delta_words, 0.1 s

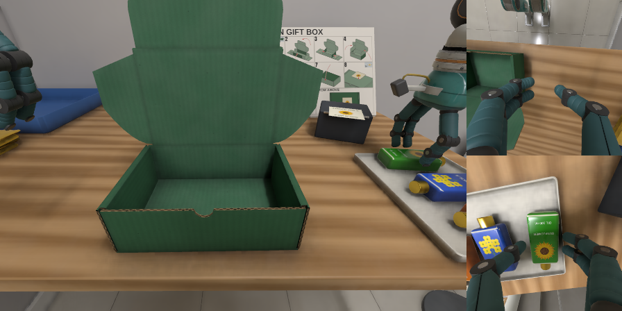R 364 196 366, -1 100 0, 11 0 99, 57, tips 0 -38 145, 12 37 147, -12 37 146. L -250 68 203, 14 99 1, -99 14 -2, 31, tips 0 25 145, 12 -23 146, -12 -24 146. Base. Head 0 30. Camera 240, 0 50 87, 100 0 0

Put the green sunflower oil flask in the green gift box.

R down 9 tipaway 0 open 1t500500500i500501499m500500500 L right 0 open 1t500500500i500500500m500500500 B500500500
